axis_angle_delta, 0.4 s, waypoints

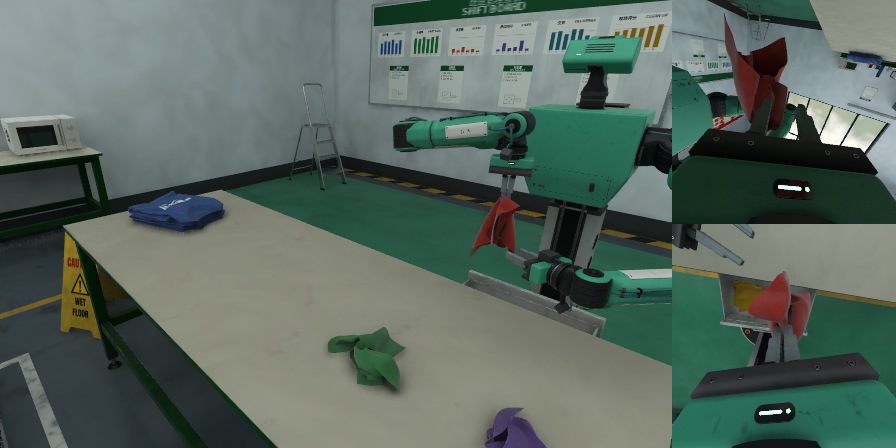R 444 -84 1114, -1 0 -100, 32 -95 0, 3. L 543 6 995, -42 -91 -5, 91 -42 -1, 36. Base. Camera 1563 296 1459, -67 -64 -37, -69 72 0

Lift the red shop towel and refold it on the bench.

right position: 0.0 0.0 0.0; rotation: 0.00 0.03 1.00 4.2; gripper: 0.5
left position: 0.0 -0.6 0.1; rotation: -0.01 0.11 -0.99 0.7
base: 0.0 0.0 0.0
